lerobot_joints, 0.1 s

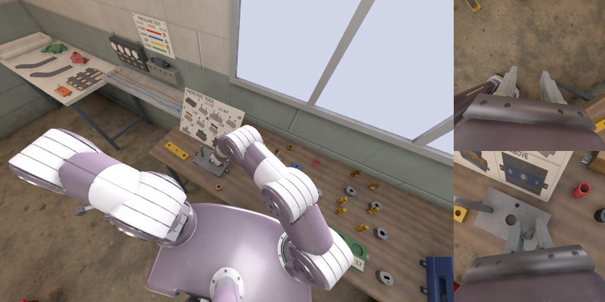R joints -47 56 23 79 -100 15 -50, 457 150 99, 46 12 -88, 25 -97 0, 28. L joints 80 -11 72 106 -113 16 -31, 55 489 193, -20 36 -91, 89 46 0, 49. Torso joints 877. Base. Camera 9 18 890, 53 11 -84, 21 -98 0
{"right_j1.pos": -46.7, "right_j2.pos": 56.5, "right_j3.pos": 22.5, "right_j4.pos": 79.2, "right_j5.pos": -100.4, "right_j6.pos": 15.1, "right_j7.pos": -50.1, "right_grip.pos": 30, "left_j1.pos": 80.1, "left_j2.pos": -11.3, "left_j3.pos": 72.3, "left_j4.pos": 105.8, "left_j5.pos": -113.3, "left_j6.pos": 16.1, "left_j7.pos": -31.0, "left_grip.pos": 52, "t1.pos": 876.8, "forward.pos": 0.0, "left.pos": 0.0, "turn_left.pos": 0.0}

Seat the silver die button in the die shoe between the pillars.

{"right_j1.pos": -46.7, "right_j2.pos": 56.0, "right_j3.pos": 22.1, "right_j4.pos": 80.0, "right_j5.pos": -99.9, "right_j6.pos": 15.0, "right_j7.pos": -50.7, "right_grip.pos": 30, "left_j1.pos": 79.1, "left_j2.pos": -11.9, "left_j3.pos": 73.1, "left_j4.pos": 105.8, "left_j5.pos": -113.4, "left_j6.pos": 16.3, "left_j7.pos": -30.4, "left_grip.pos": 52, "t1.pos": 877.0, "forward.pos": 0.0, "left.pos": 0.0, "turn_left.pos": 0.0}
